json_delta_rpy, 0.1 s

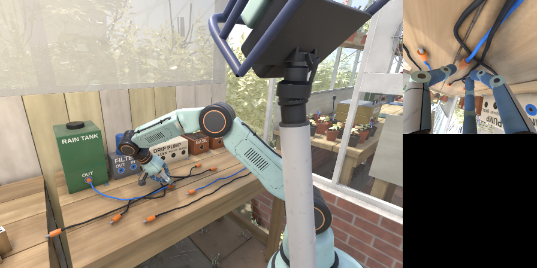R 506 87 42, -10 -56 -82, 98 -22 3, 19, tips 0 -36 147, 8 4 147, -7 4 147. Base. Camera -129 603 527, 61 -72 -32, -76 -65 1

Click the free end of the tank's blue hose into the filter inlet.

{}
